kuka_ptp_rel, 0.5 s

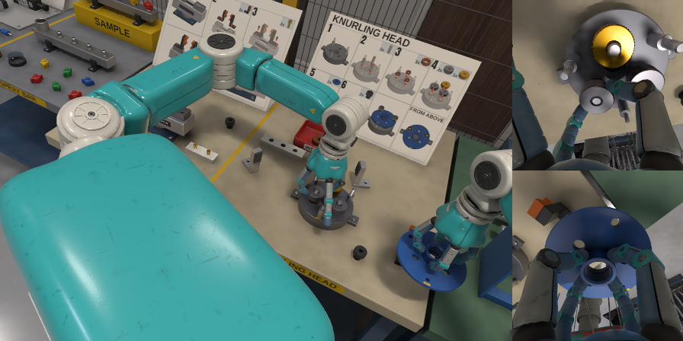R joints 93 59 -69 102 102 -95 -142, 459 -202 135, 0 -1 -100, -90 -44 1, 33, tips 0 -23 122, 24 0 123, 0 24 123, -23 0 122. L joints 91 35 -72 96 -87 91 43, 443 60 63, 0 0 -100, 80 -60 0, 34, tips 0 22 124, 98 0 106, 0 -25 125, -98 0 106. Torso joints 367. Base. Camera -79 -217 681, 52 47 -72, 76 -64 13

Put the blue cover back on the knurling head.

R: GRIP(18.3)
R: SET_ring({ring_x 0.0, ring_y 0.0, ring_z 1.0})
L: PTP_REL {A1 -0.82, A2 -0.29, A3 -0.64, A4 -0.02, A5 -0.91, A6 -0.79, A7 -0.03}
L: GRIP(19.7)
